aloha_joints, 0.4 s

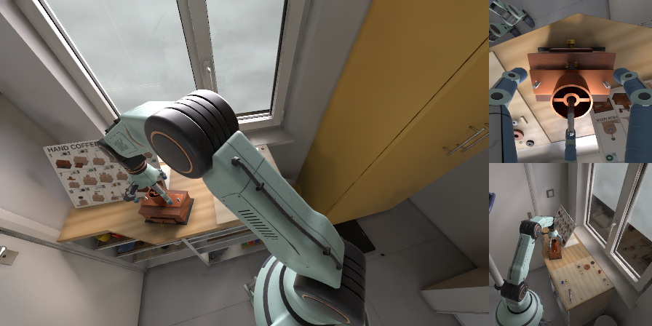R joints -32 40 79 -2 58 6, 493 316 169, -2 0 -100, 89 46 -2, 134, tips 0 -76 147, 65 38 147, -64 37 147. Torso joints 314. Base. Camera 37 173 733, 57 -31 -76, -48 -88 0
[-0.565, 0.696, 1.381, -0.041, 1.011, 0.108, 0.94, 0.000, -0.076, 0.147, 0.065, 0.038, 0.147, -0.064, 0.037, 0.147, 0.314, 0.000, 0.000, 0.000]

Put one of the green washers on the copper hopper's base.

[-0.512, 0.531, 1.463, -0.035, 1.093, 0.050, 0.73, 0.000, -0.064, 0.147, 0.050, 0.029, 0.147, -0.048, 0.028, 0.147, 0.315, 0.000, 0.000, 0.000]
